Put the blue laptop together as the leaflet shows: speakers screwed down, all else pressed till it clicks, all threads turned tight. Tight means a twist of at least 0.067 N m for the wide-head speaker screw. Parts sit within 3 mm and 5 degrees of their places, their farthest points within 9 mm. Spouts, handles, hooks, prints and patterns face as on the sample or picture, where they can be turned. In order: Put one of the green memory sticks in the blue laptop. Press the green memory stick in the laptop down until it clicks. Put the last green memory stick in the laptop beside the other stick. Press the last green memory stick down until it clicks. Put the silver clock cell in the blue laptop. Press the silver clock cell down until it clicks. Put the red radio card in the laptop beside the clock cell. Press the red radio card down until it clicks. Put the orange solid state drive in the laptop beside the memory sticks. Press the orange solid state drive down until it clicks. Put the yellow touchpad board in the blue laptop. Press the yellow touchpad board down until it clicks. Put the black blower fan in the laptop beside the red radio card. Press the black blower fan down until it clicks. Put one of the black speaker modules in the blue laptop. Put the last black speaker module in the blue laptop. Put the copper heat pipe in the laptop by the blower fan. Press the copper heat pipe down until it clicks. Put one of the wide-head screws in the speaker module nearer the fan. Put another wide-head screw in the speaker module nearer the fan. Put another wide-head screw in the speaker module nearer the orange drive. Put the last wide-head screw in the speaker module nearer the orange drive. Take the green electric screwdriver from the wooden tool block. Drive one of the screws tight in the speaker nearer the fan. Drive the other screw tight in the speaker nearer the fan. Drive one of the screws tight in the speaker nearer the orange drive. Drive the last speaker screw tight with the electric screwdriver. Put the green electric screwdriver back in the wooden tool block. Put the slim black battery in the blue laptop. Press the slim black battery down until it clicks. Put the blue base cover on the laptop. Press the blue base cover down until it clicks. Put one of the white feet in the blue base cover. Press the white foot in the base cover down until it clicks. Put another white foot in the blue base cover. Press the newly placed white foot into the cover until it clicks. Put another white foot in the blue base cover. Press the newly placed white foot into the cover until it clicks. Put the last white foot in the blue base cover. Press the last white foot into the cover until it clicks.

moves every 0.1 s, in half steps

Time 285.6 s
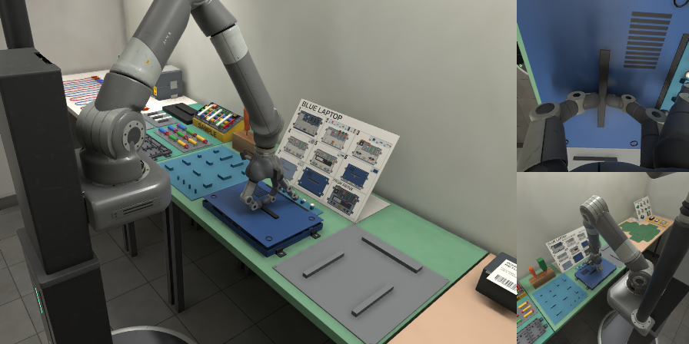C528 R512673518500600500577500564006t500484659i530627655m500513661r470615665e459521519

R500512503
R502512501e505510509
R500510500e502508507
Re502504501
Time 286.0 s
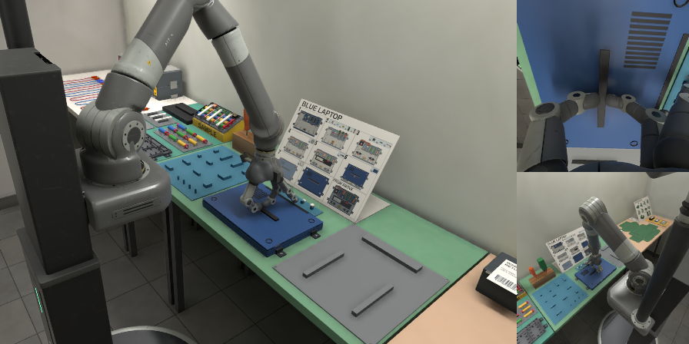C528 R512676518500600500577500564006t500484659i530627655m500513661r470615665e460523520

hold
hold
R500500500t500509494i500501499m500485491r500505496
Rt500503498i500500499m500495497r500502499
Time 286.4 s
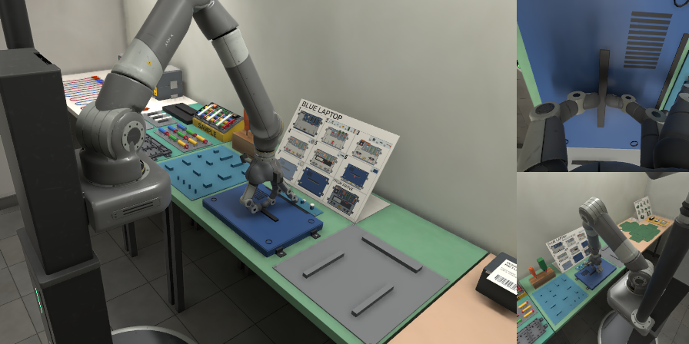C528 R512676518500600500577500564006t500484659i530627655m500513661r470617664e460523520

Rt500499500i500499500m500501500r500499501
Rt500498500m500502500r500498502
Rt500496500i500503497m500504500
Rt500497500i500504496r500501499
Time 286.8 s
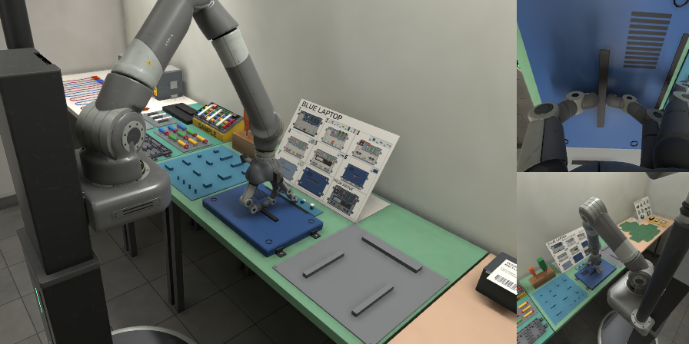C528 R512676518500600500577500564011t500481659i530622659m500515661r470615666e460523520

Rt500499500i500504496r500506495
hold
hold
Rr500505496
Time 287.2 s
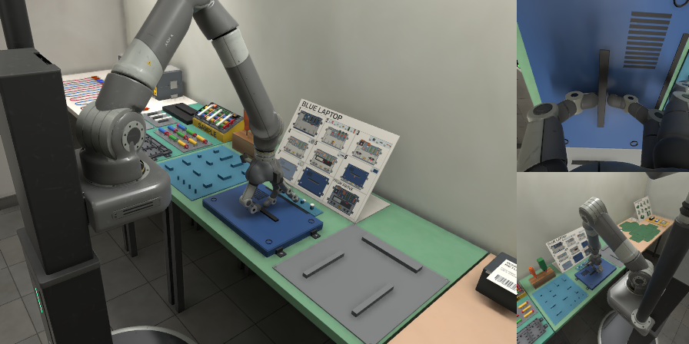C528 R512676518500600500577500564013t500481659i530621660m500517661r470618663e460523520

Rt500501499r500505496
R500498500i500503497r500505496
R500494500r500504497
R500490500
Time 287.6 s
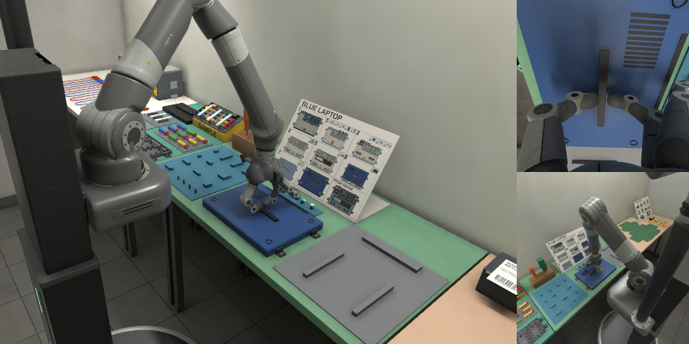C528 R512676518500600500577500564012t500481658i530621661m500517661r470623658e459523520

R500490500i500503497
R500494500
Ri500503497
Ri500503497
Ri500503497m500499499
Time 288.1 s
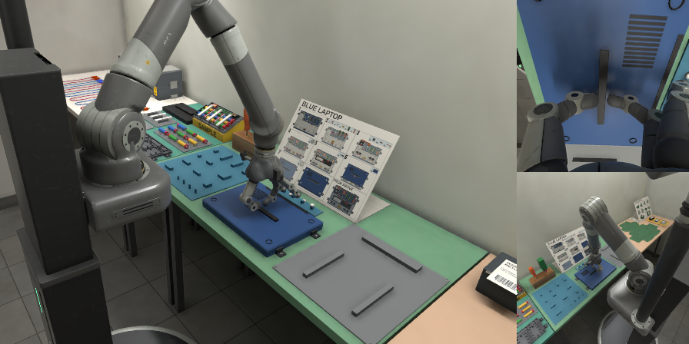C528 R512674518500600500577500564012t500481658i530619662m500517661r470624657e459522520

R502500501501500498500i500503497
R509498507504498495500i500503497
R517498511506498492500
R514504511505500494500
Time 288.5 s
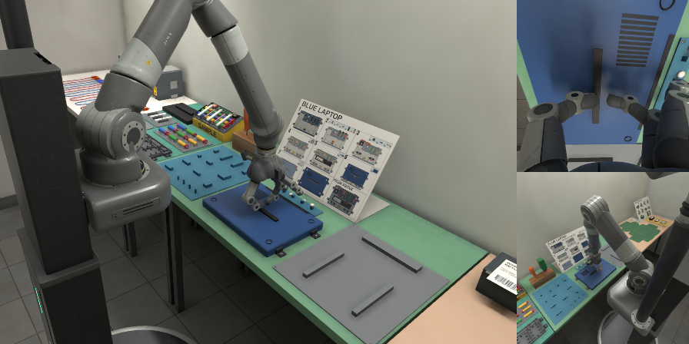C528 R514674520504600503576495564012t500481658i530616665m500516660r470624657e459521518

R509508507504500495500
R505510504i500506495
R500508500
R500508500
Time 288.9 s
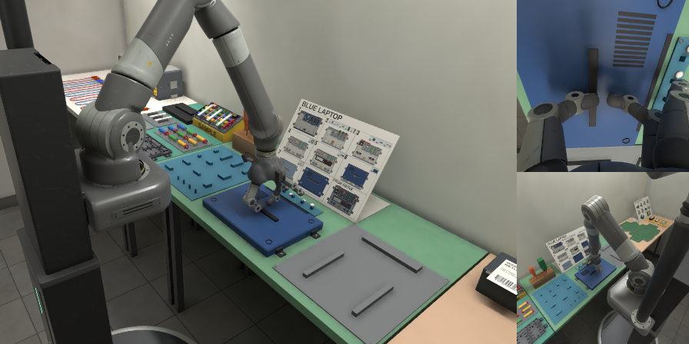C528 R515676521505600504576493564011t500482657i530618663m500516660r470624657e461522518

R502512501i500505496
R502516501t500499502i500505496
R502518501i500505496
R503522502t500498504i500504496
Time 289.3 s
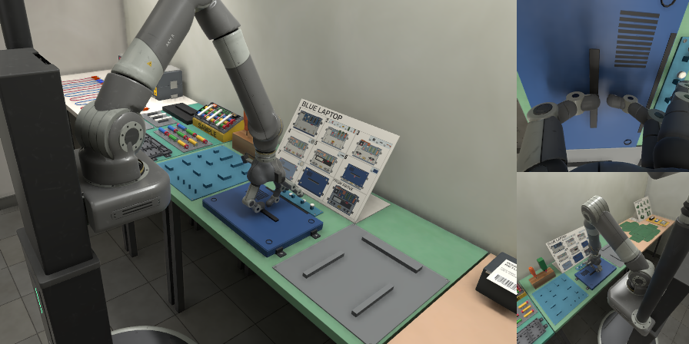C528 R515677520505600504577494564009t500484654i530622659m500516660r470624657e462522518

R503524502t500497506
R505526504t500496507
R505530506t500495508
Rt500495509
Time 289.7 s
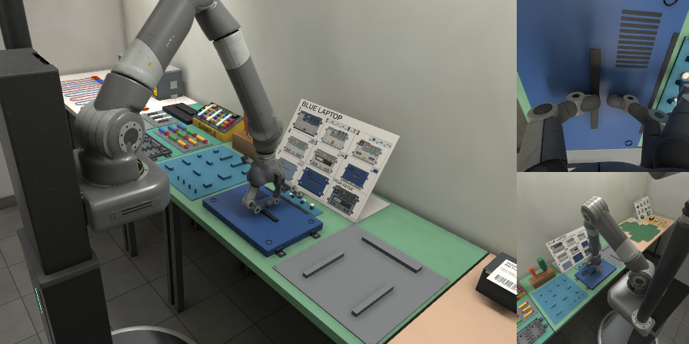C528 R514677520504600503577494564008t500484652i530624657m500516660r470624657e463523519

Rt500494511
Rt500493512
Rt500492513
Rt500491514
R507532508t500490514
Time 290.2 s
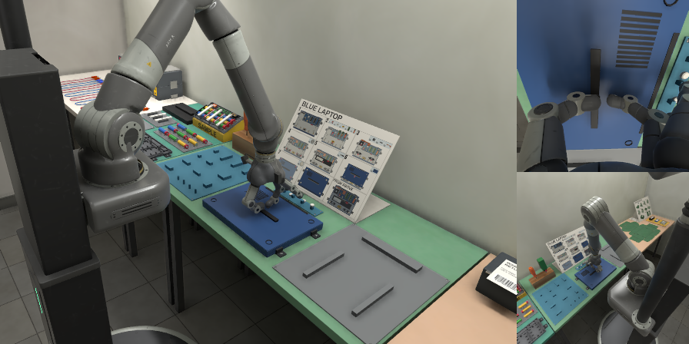C528 R514677520504600503577495564008t500485653i530625657m500516660r470624657e462523519

R505536506t500489514
Rt500488515
Rt500487516
R507538508t500486516
Rt500485516
R507536508
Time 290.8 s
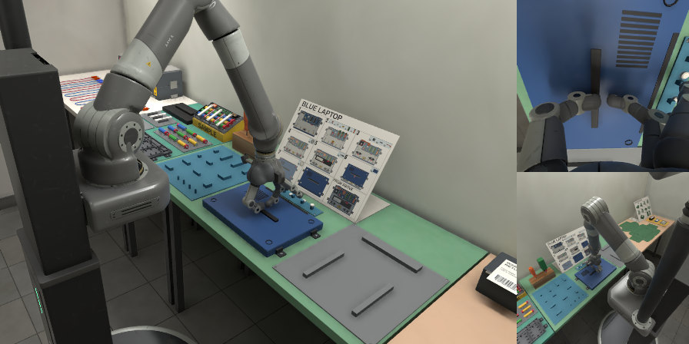C528 R514677520504600503577495564008t500485654i530625657m500516660r470624657e462523519

R507522508t500484516
R506506505
R505484504t500485513
R500466500e476478489
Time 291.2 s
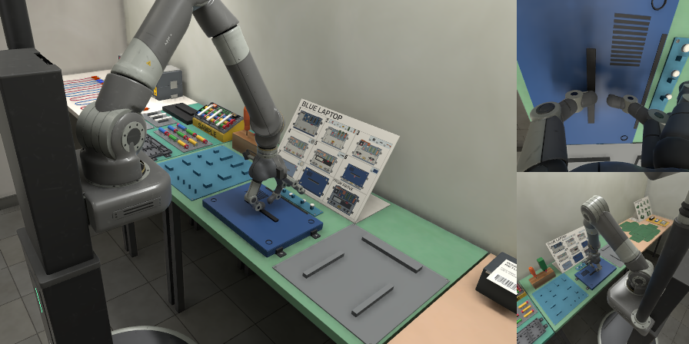C528 R516674521505600503576494564014t500478664i530625657m500516660r470624657e460521518

R497462498t500490505
R497470500t500504494
R500486500t500510490
Rt500510490
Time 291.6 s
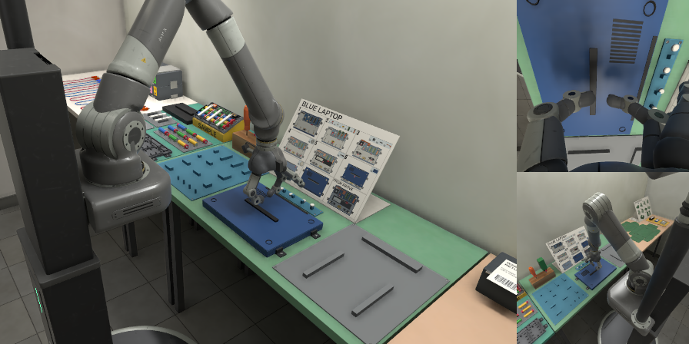C528 R515668521505600504576493564018t500475664i530625657m500516660r470624657e455517516

R500500500
hold
R502500501500502500500t500500499m500502500
R512502504500512500500
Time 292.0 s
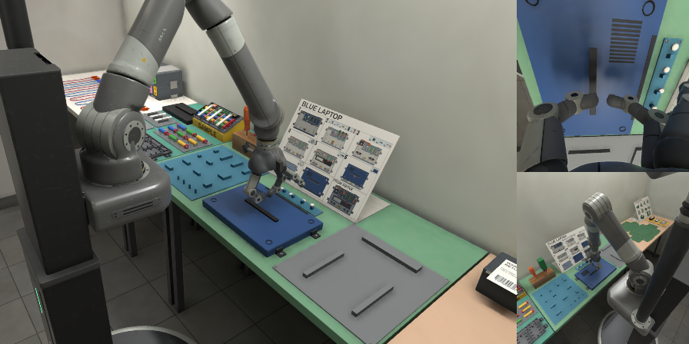C528 R516668521505600504578493563013t500481658i530625657m500517660r470624657e455517516

R525504507500526503500
R541506512502542504500
R556508516502556504500
R563508516501564506500
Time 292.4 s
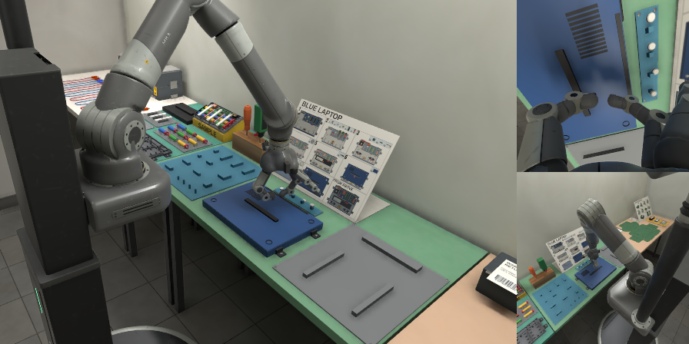C528 R526669524504600503595496531015t500480658i530625657m500518660r470624657e458524523

R565508518499568504500e515558552
R565508518500568503500e516560548
R565508518502566501500e521562542
R566508516500566503500
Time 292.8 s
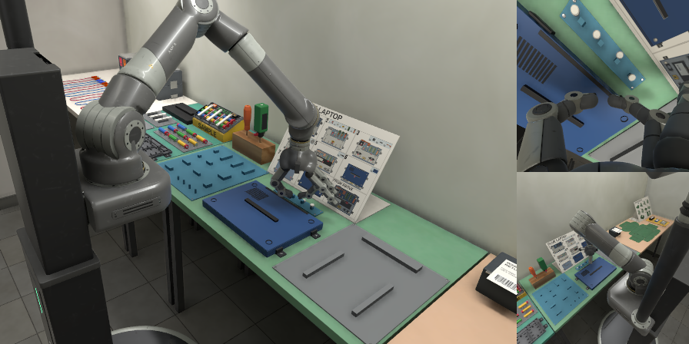C528 R540670527501600501598499480015t500480658i530625657m500518660r470624657e462537533

R563510516500566503500
R556510516499560502500
R549508512500550500500
R535504510500536500500
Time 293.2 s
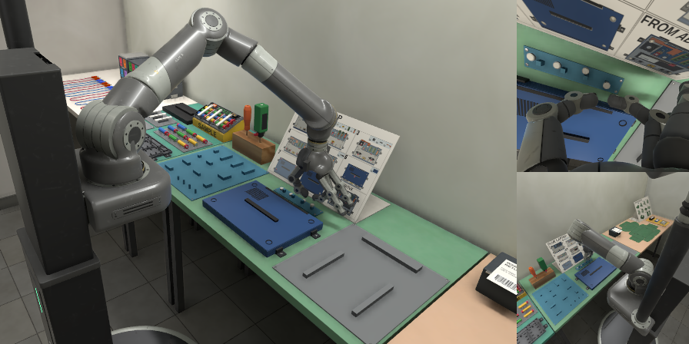C528 R552672530500600500581500441015t500480658i530625657m500518660r470624657e468550538

R522502504500522500500
R510502503501510498500
hold
hold
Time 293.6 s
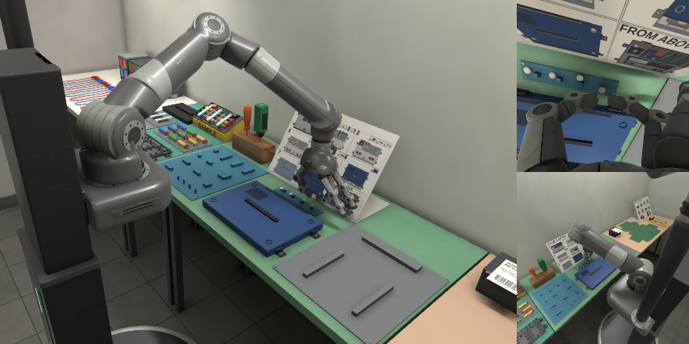C528 R554673531500600500576500435015t500480658i530625657m500518660r470624657e469553539

hold
R497516500
R497532500
R497536500
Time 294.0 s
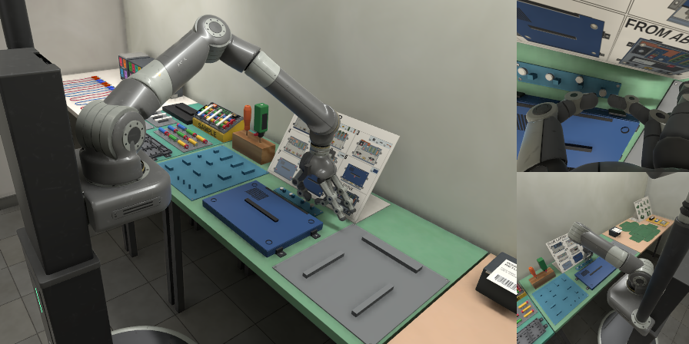C528 R554677531500600500576500435015t500480658i530625657m500518660r470624657e470555539

R498528499
R498516499
hold
hold
hold
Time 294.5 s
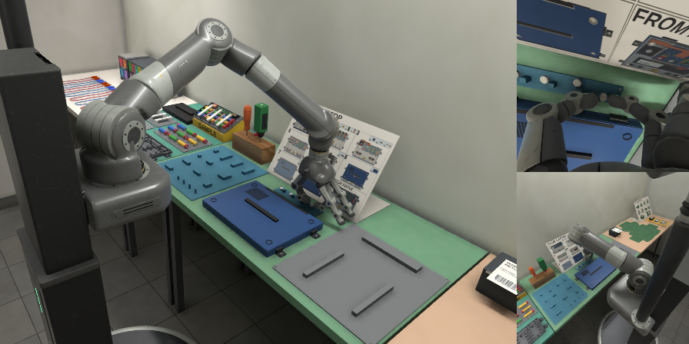C528 R553680531500600500576500435015t500480658i530625657m500518660r470624657e471557540

Rt500505500m500495500
hold
Rt500505500m500495500
Rt500501500m500498500
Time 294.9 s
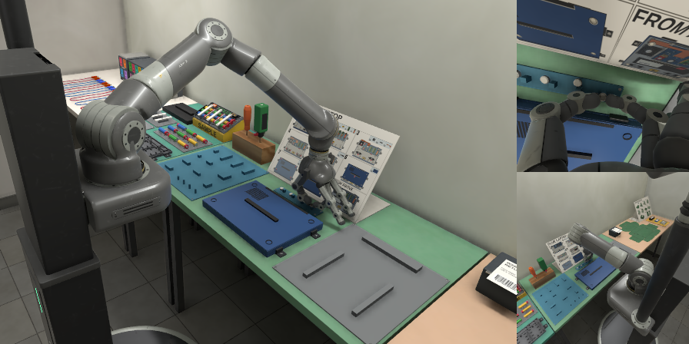C528 R553680531500600501576500435008t500484658i530625657m500515661r470624657e471557540

Rt500500499i500499501m500497498r500499501
Rt500502498i500495505m500495497r500494505
Ri500493506r500493506
Ri500493506m500495498r500492506
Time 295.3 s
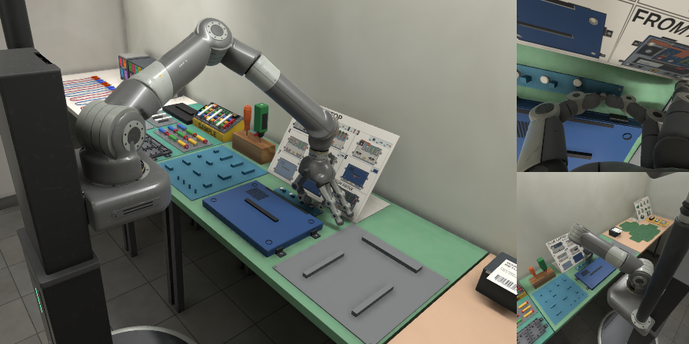C528 R553680531500600501576500435007t500484658i530621660m500514660r470620661e471557540

Rt500503498i500493505r500492506
Rt500504498i500492506m500494497r500492506
Ri500492506m500493497r500492505
R500494497i500492505r500492505
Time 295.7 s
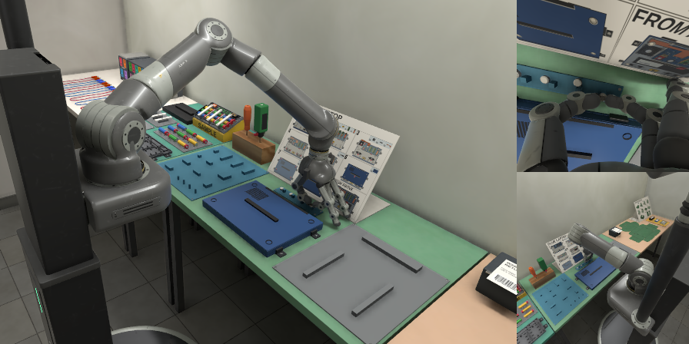C528 R553680531500600500576500435007t500484658i530611668m500513660r470609669e471557540

R500482497i500493505r500492505e492494501
R498468483500498500500t500505498i500494504r500492505
R493458457500496500500t500505497i500495503r500492504
R491464430500494500500i500499500
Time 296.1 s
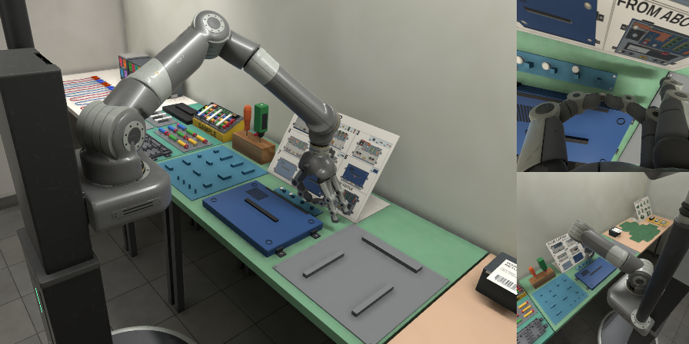C528 R552672525501600501578500437006t500484658i530603673m500513660r470599674e469552538

R489482413499492502500i500499500r500496502
R489496413499492502500i500498501r500497501
R491502427500492500500i500496502r500497501
R494508449
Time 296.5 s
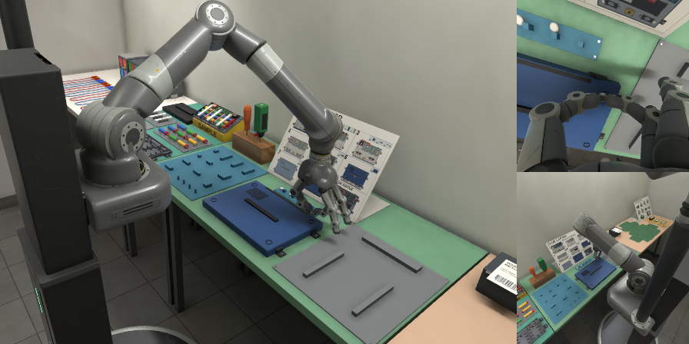C528 R550672507500600501581500442006t500484658i530600674m500513660r470595676e473545531

R497516475
R498518493i500497501
hold
Ri500497501
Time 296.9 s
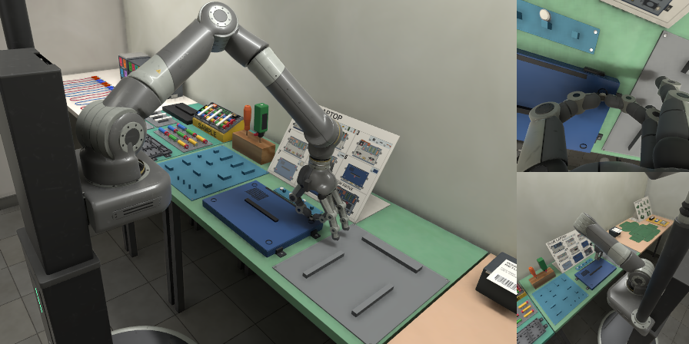C528 R550674505500600500581500442006t500484658i530597675m500513660r470594676e475545530

Ri500497501
hold
R500504500
R500510500e501512508
R500514500499498502500e503514510
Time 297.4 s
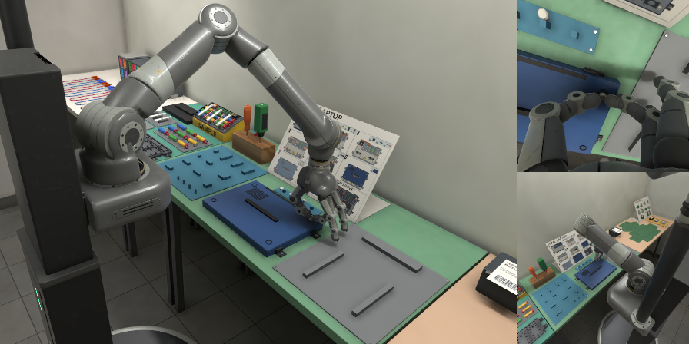C528 R550676505500600500581500442006t500484658i530594676m500513660r470594676e475547531

R500512500
R500508497
hold
hold
R500502500
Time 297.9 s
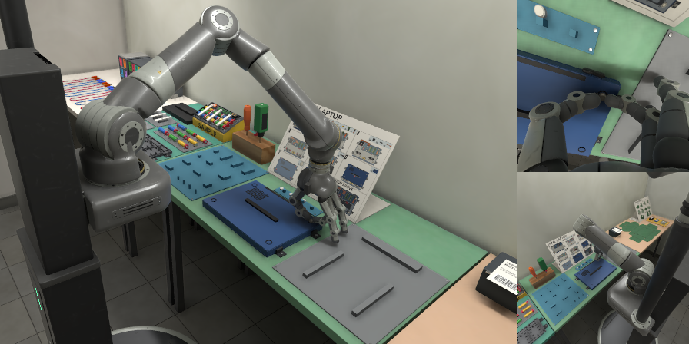C528 R550677505500600500582500442006t500484658i530594676m500513660r470594676e476548532

hold
Rt500502499m500496499
Rt500500501m500499500
Rt500498500m500502500
Rm500503500
Rt500498500
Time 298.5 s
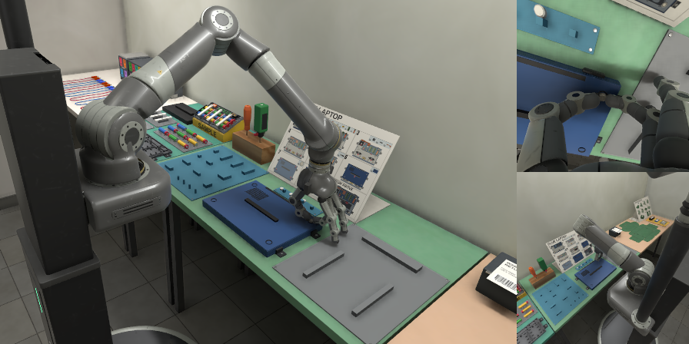C528 R550677505499600500582500442009t500482658i530594676m500515660r470594676e476548532

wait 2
Rt500499500
R500498500
R500496500i500504498r500504498
R500492500i500515492r500515492
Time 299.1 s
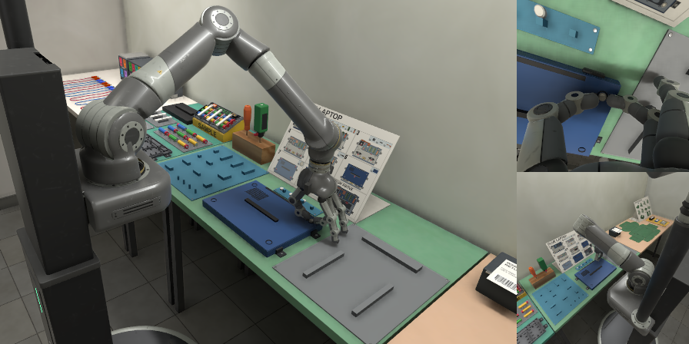C528 R550677505500600500582500442012t500481658i530595676m500516660r470595676e476548531

R500490500i500520489r500517491
R500492500i500519488r500516490
Ri500514490r500514490
Ri500510492r500512491
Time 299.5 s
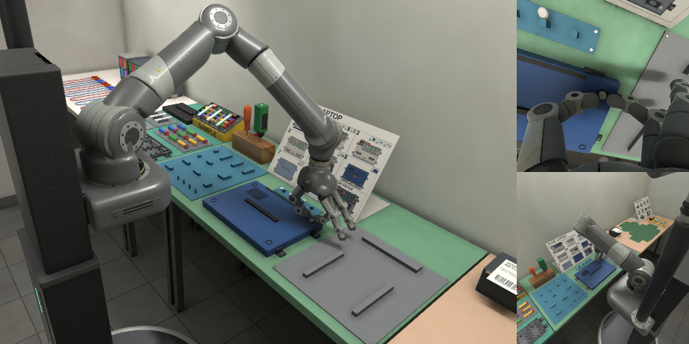C528 R550675505500600500582500442012t500481658i530617663m500516660r470615664e475547531

Ri500507494
Rr500505496
R502498497496500495500
R511494493493502487500
